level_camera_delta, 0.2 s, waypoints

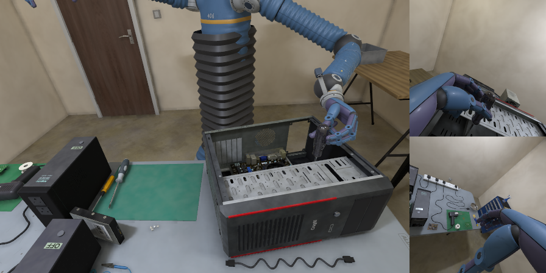R -557 -28 948, 0 100 0, -76 0 -65, 116, tips 15 -27 139, 23 111 142, 6 111 142, -11 112 137. L 290 356 498, -73 34 -59, -62 4 79, 28, tips 14 -19 145, 23 -62 142, 7 -61 141, -10 -36 58. Camera 598, -5 55 83, 100 9 0

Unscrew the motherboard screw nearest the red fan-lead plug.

R500500500 L505499498500529500485t502484500i499509497m500507497r500500500
